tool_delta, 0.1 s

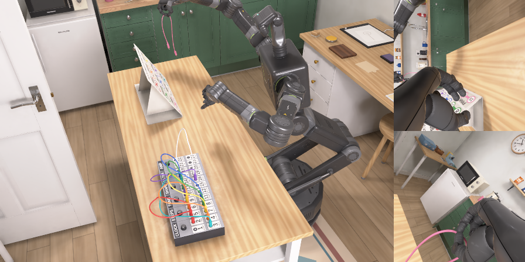R -238 840 2084, -20 94 27, -78 -32 53, 0, tips 18 40 107, 19 52 108, 6 45 63, -10 43 56, -22 42 51. L -29 1024 1451, -59 77 27, -41 0 -91, 24, tips 15 -27 124, 24 -66 125, 6 -67 125, -10 -40 66, -22 -39 59. Base. Camera 1213, -4 63 78, 100 6 0

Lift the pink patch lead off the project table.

R500500500500500500501t503521485i504480484m500500500r500500500l501499500 L500500500500500500499t500500500i500500500m500500500r500500500l501500500 B500500500
